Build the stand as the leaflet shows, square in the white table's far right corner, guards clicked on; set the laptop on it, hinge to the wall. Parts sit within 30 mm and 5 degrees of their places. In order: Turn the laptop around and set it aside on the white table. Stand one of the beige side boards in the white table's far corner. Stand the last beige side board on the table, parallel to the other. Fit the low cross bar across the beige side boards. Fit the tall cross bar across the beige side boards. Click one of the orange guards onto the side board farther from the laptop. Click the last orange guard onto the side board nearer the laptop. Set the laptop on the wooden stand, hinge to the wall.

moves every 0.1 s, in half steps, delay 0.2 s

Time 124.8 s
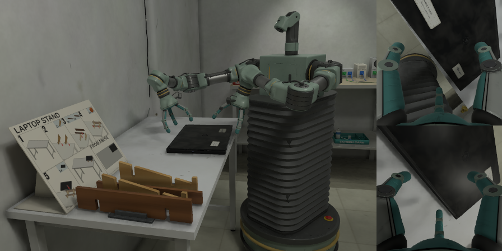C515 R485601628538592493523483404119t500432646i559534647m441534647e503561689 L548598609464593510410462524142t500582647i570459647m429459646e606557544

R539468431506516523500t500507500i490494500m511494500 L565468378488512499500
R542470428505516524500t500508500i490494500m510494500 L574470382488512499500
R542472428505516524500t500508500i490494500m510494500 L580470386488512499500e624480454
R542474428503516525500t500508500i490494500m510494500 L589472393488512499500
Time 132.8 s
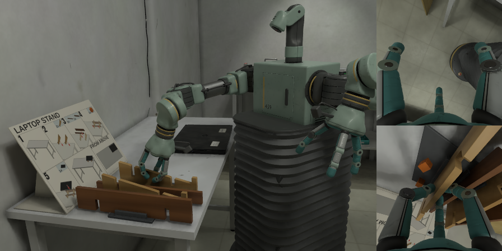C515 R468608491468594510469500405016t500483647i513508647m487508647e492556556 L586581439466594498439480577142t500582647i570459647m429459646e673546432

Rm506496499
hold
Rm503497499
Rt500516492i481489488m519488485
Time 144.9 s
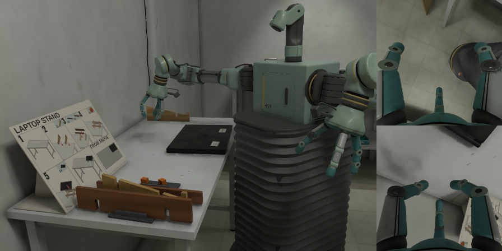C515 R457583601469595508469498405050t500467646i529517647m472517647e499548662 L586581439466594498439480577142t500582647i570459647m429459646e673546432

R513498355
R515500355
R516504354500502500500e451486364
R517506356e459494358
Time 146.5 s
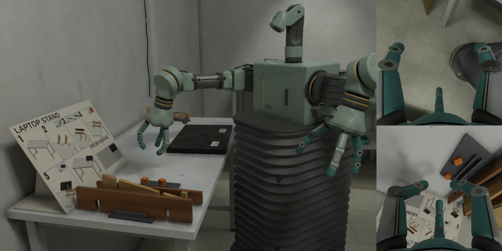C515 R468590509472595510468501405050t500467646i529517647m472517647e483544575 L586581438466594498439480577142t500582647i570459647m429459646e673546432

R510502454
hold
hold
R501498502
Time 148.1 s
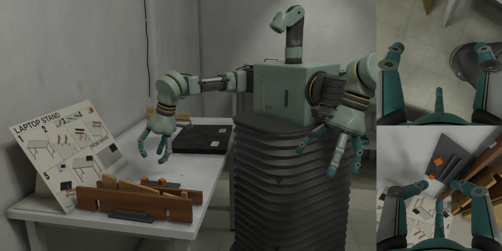C515 R471592497471595510468500405050t500467646i529517647m472517647e489547561 L586581439466594498439480577142t500582647i570459647m429459646e673547432

B534531502
B539537502
B539537501
B534532501
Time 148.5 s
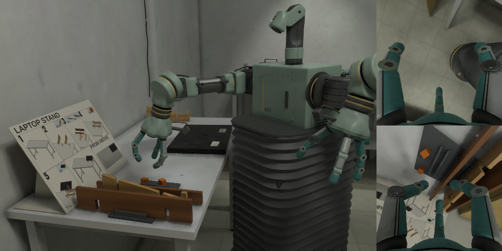C515 R467592483471595509468500405050t500467646i529517647m472517647e486547549 L583581425466594497439480576142t500582647i570459647m429459646e670547421

B524523501
B512511501
hold
hold
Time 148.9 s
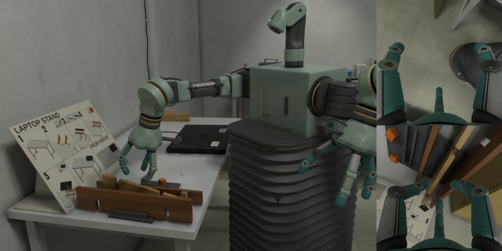C515 R461592465471595510468501405050t500467646i529517647m472517647e479546531 L578582407466594498438479576142t500582647i570459647m429459646e665547403

hold
hold
hold
hold
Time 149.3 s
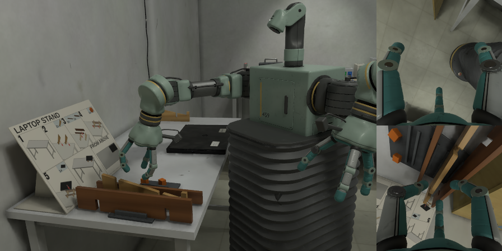C515 R462591467471595509468500405050t500467646i529517647m472517647e479546531 L578580409466594497439480576142t500582647i570459647m429459646e665547403

hold
hold
hold
hold
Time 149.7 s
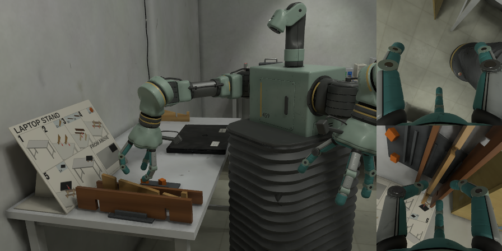C515 R462592466471595510468500405050t500467646i529517647m472517647e479547530 L578581408466594498438480576142t500582647i570459647m429459646e664547402

hold
hold
hold
R495518504502500504500t500505500i496497500m504497500
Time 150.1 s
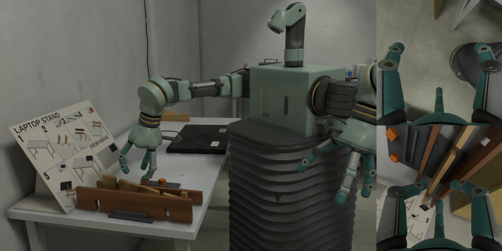C515 R462592466471595510468500405050t500467646i529517647m472517647e479547530 L578581408466594498439480576142t500582647i570459647m429459646e664547402

R492540506503500505500
R490562507503500507500t500505500i496497500m504497500
R492568506t500505500i495498500m504498500
R494564507500498504500t500504500i495498500m504498500
R499556507t500504500i495498500m504498500
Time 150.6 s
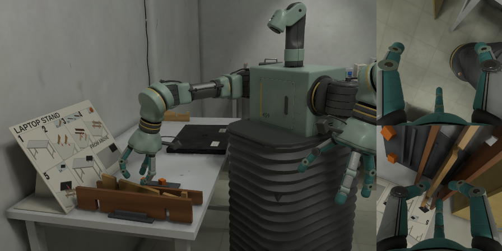C515 R460597466469595511468500405041t500472646i525514647m475514647e479550530 L578581408466594498439480576142t500582647i570459647m429459646e664547402

R501538506t500504500i496497500m504498500
Rt500504500i496497500m504498500
R502504504500500500500t500504500i496497500m504497500
Rt500504500i495497500m504497500
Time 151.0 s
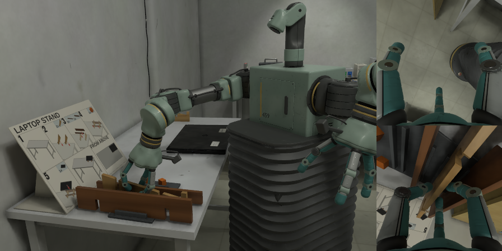C515 R460607467468594511469500405030t500477646i520512647m480512647e479558531 L578581408466594498439480576142t500582647i570459647m429459646e664547402

Rt500504500i495497500m504497500
Rt500504500i495497500m505498500
Rt500502500i495497500m505498500
Rt500499500i500500499m505497500
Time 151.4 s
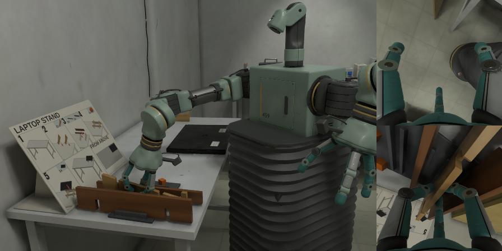C515 R460608467468594511469500405019t500482646i515509647m484509647e479558531 L578581408466594498439480576142t500582647i570459647m429459646e664547402

R501498502i501500499m505496499
Rm505496499
Rm505496499
Rt500502499i499499500m501499499
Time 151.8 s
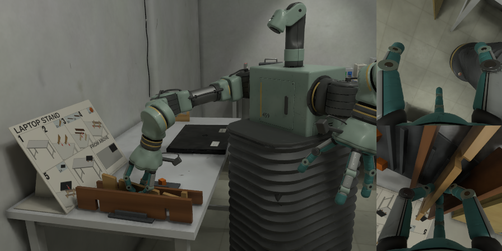C515 R460608467468594511469500405015t500481647i513508647m489507647e479558531 L578581408466594498438480576142t500582647i570459647m429459646e664547402

Rt500517492i481489489m518489487
Rt500530482i466481472m532480470
Rt500537472i462477458m538476455
Ri465478460m535476458
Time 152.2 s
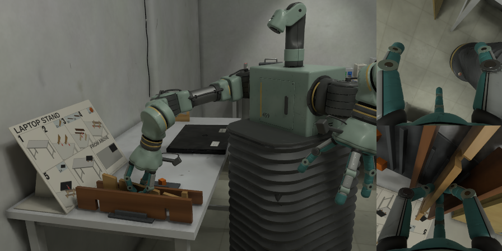C515 R460608467468594511469500405009t500482646i510506645m494506646e479558531 L578581408466594498439480576142t500582647i570459647m429459646e664547402

Rt500536474m536476457
hold
hold
R502472504
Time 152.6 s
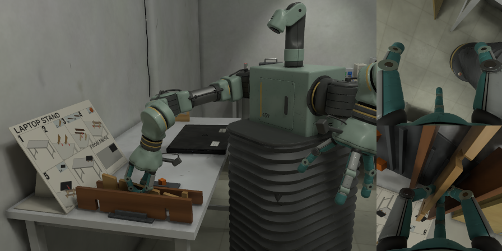C515 R460608467468594511469500405004t500485645i506506643m496506644e479558531 L578581408466594498439480576142t500582647i570459647m429459646e664547402

R500446504e499470498
R500412513e495446503
R502394528
R501392559
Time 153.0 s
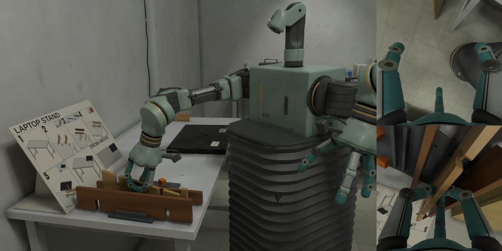C515 R460604467468594511469500405004t500485645i506506643m497506644e479556531 L578581408466594498439480576142t500582647i570459647m429459646e664547402

R499404593
R496420621
R496432634
R498440640501498497500e473452629
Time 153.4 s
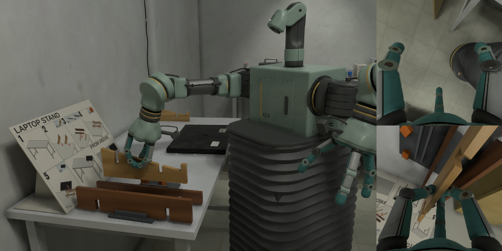C515 R459588476467594510469500405004t500485645i506506643m497506644e476544538 L578581408466594498439479576142t500582647i570459647m429459646e665547402

R499444641
R499448641
R498452644
R497458647
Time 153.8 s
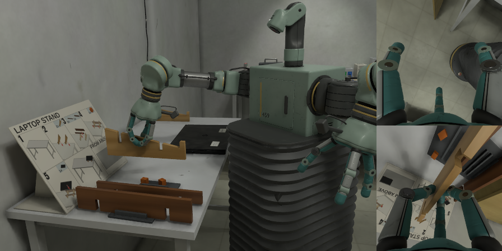C515 R459578498468594510470500405004t500485645i506506643m497506644e471535558 L578581408466594498439480576142t500582647i570459647m429459646e665546403

R497462647499500498500
R497468647
R498472648
R498478648501498497500
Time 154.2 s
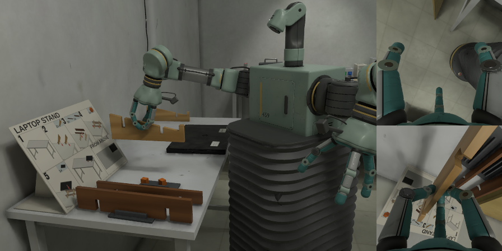C515 R458572521468594510470500404004t500485645i506506643m497506644e471529581 L578581408466594498439480576142t500582647i570459647m429459646e665546403

R498484648e548500638
R498488648
R498494648
R498498648
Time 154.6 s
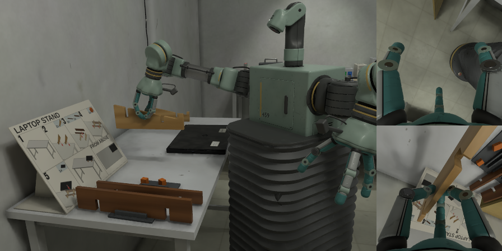C515 R457569544469594509471500404004t500485645i506506643m497506644e476528604 L578581408466594498438480576142t500582647i570459647m429459646e665546403

R496502649
R496506649500500500500
R498508648500498500500
R498514648
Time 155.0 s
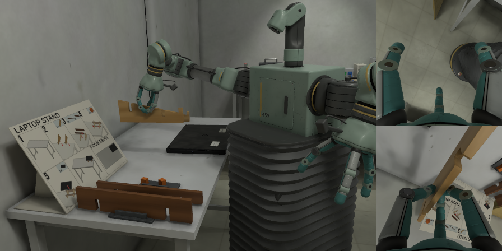C515 R456569568469595509471500404004t500485645i506506643m497506644e487533626 L578581408466594498439480576142t500582647i570459647m429459646e665547402

R500518648
R499522646501500497500
R499526646
R498530644
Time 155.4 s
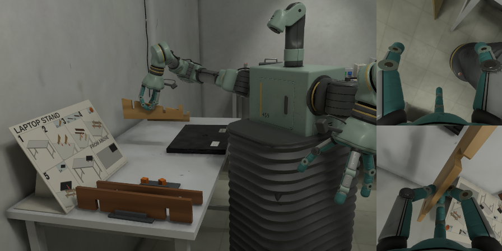C515 R455571591469595508472499404004t500485645i506506643m497506644e501541642 L578581408466594498439480576142t500582647i570459647m429459646e664547402

R498536644500498500500
R499542641
R498546640
R497550638
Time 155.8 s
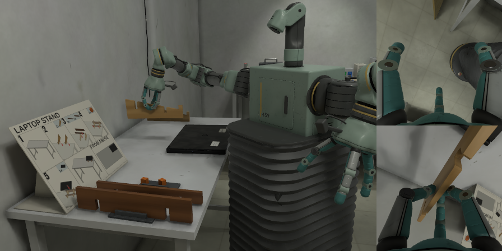C515 R455577614470595508473500404004t500485645i506506643m497506644e516548653 L578581409466594498439480576142t500582647i570459647m429459646e664547402

R499554637e565544521
R498556635
R499560632500498500500
R499562631
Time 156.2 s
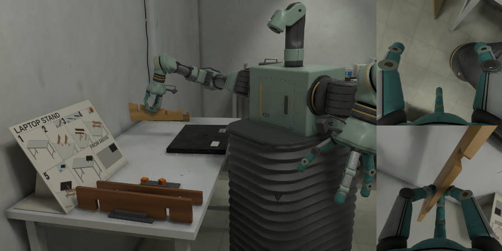C515 R454585636470595508473499404004t500485645i506506643m497506644e529555659 L578581409466594498439480576142t500582647i570459647m429459646e664547402

R499562628e528540503
R501558616e520538500
R502552605e510534498
R500542586502498499500e503524497
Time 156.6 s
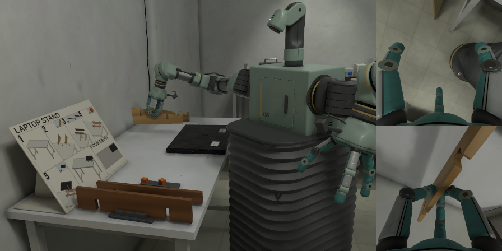C515 R453596657471595507474499404004t500485645i506506643m497506644e536561660 L578581409466594498438480576142t500582647i570459647m429459646e664546402

R501532570
R500518544
R502508523
hold
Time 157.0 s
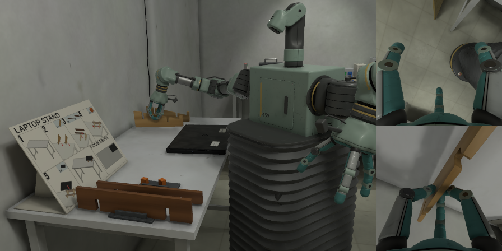C515 R453603671471595507475499403004t500485645i506506643m497506644e537566660 L578581409466594498438480576142t500582647i570459647m429459646e664547402

hold
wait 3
R503494497
hold
R503494497
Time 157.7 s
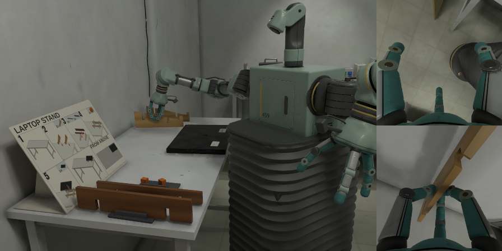C515 R453604673471595507475500403004t500485645i506506643m497506644e537566660 L578581409466594498438480576142t500582647i570459647m429459646e664547402

hold
hold
R492500502499502503500
R484504503498504505500
R477508506497506508500
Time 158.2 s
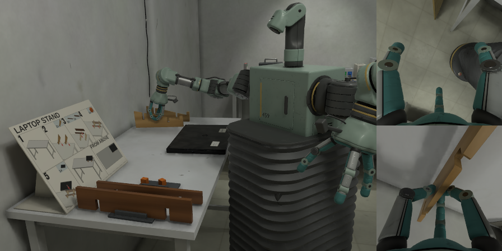C515 R453604673471595507475500403004t500485645i506506643m497506644e537566660 L578581409466594498438480576142t500582647i570459647m429459646e664547402

R478508506496506506500
R485514505498504505500
R492516502
R498518501499500503500
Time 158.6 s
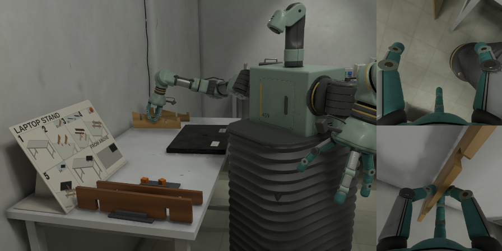C515 R449606674468595507472497404004t500485645i506506643m497506644e536566659 L578581409466594498438480576142t500582647i570459647m429459646e664547402

R503516501
hold
R504504498
hold
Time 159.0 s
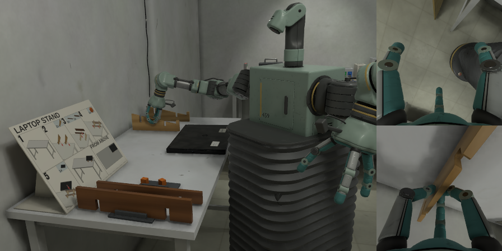C515 R448609674467594506472496404004t500485645i506506643m497506644e536567659 L578581409466594498439480576142t500582647i570459647m429459646e664547402

hold
hold
Rt500528482i471482472m529480470
Rt500510495i489493493m512492492
Rt500499500i501500500m499500500
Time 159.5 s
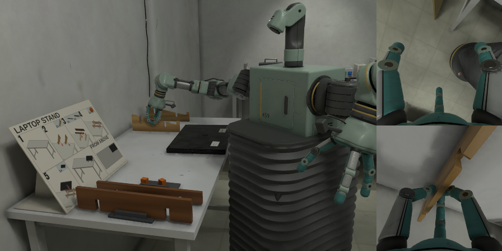C515 R448610674467594506472496404004t500485645i506506643m497506644e536568659 L578581409466594498438480576142t500582647i570459647m429459646e664547402

Rt500498500i501501500m498501500
Rt500498500i502501500m498501500
Rt500497499i503502499m497501499
Rt500487500i513506501m484507501
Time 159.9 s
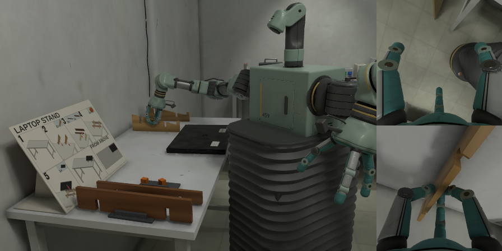C515 R448610674467594506472496404010t500481646i508507644m494508645e536568659 L578581409466594498438480576142t500582647i570459647m429459646e664547402

R503492501t500482501i517508502m476510501
R502472499t500488501i516507502m481508502e493496499
R502448495t500497501m490504501e487488500
R499430470i505502501e485480500
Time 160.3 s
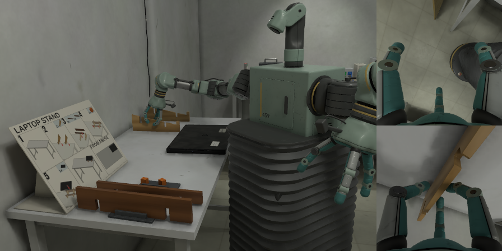C515 R448609674467594506472496404040t500467646i521513646m478514646e536568659 L578581409466594498438480576142t500582647i570459647m429459646e664547402

R497424440t500502500e485476500
R495436403501500497500m499500500
R492450378
R494464362
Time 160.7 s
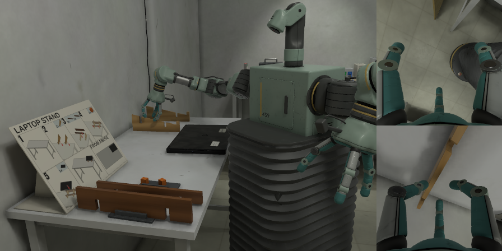C515 R448599668467594506472496404049t500467647i528516647m472517646e534565659 L578581409466594498438480576142t500582647i570459647m429459646e664547402

R493468356499500498500e464466493
R494472353498500496500e455468488
R496474352
R498476351
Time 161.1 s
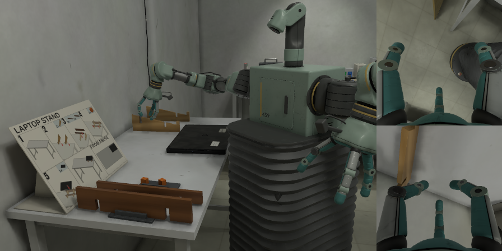C515 R447593647468594507471497404049t500467646i528516647m472517646e531560659 L578581409466594498438480576142t500582647i570459647m429459646e664547402

R500478352499502498500
R502482352498502496500
R502484352
R504486351
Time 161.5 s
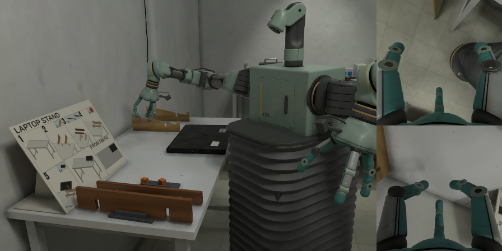C515 R446590623469595507471498404049t500467646i528516647m472517646e522554656 L578581409466594498438480576142t500582647i570459647m429459646e664547402

R507488352499500498500
R509492353
R511494352499500498500e411456426
R513496351498500496500
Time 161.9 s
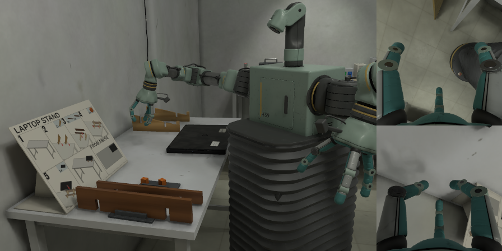C515 R446588599471595507470498405049t500467646i528516647m472517646e509547649 L578581408466594498438480576142t500582647i570459647m429459646e664547402

R514496353
R515498355
R516500354501500497500
R518502353
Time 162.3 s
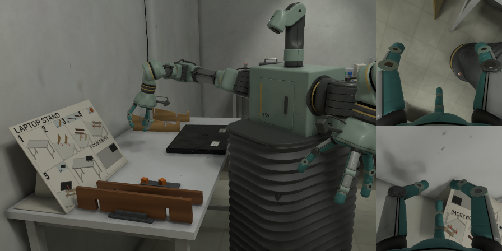C515 R448588578472596507470498405049t500467646i528516647m472517646e495540637 L578581408466594498438480576142t500582647i570459647m429459646e664547402

R518504353
R521508354499500498500
R523510353498500496500
R525512354
